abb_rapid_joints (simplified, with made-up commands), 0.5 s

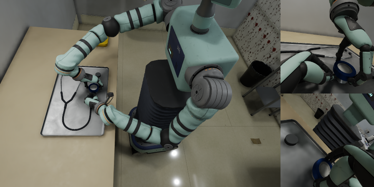R joints 79 17 -67 53 150 -131 -75, 468 -25 840, 0 0 -100, -100 10 0, 50, tips 12 7 105, 18 70 105, 4 70 106. L joints 18 14 -19 102 65 -58 48, 474 13 821, -9 -83 -54, -99 11 0, 0, tips 13 -35 105, 14 -47 106, 5 -38 52. Torso joints 231. Base. Camera 396 479 1561, -20 -51 -83, -98 16 13
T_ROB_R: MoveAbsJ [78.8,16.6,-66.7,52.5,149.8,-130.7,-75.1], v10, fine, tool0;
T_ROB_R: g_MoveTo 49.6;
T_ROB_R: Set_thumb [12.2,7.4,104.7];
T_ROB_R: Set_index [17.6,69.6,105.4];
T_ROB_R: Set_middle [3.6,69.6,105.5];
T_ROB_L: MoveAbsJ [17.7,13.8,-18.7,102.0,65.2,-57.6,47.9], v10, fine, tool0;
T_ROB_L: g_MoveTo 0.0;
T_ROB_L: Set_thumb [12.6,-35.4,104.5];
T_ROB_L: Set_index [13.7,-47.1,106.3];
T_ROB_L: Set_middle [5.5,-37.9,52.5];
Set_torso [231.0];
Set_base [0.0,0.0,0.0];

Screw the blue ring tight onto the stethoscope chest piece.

T_ROB_R: MoveAbsJ [70.0,29.0,-60.5,72.2,133.4,-98.9,-52.7], v200, fine, tool0;
T_ROB_R: g_MoveTo 29.7;
T_ROB_R: Set_thumb [16.3,48.3,92.4];
T_ROB_R: Set_index [17.2,42.2,99.2];
T_ROB_R: Set_middle [3.6,53.4,100.5];
T_ROB_L: MoveAbsJ [17.6,13.8,-18.7,102.1,65.2,-57.6,47.9], v10, fine, tool0;
T_ROB_L: Set_thumb [19.6,-76.2,75.7];
T_ROB_L: Set_index [24.3,-4.0,74.5];
T_ROB_L: Set_middle [5.5,-37.4,53.1];
Set_base [0.0,-0.1,0.0];
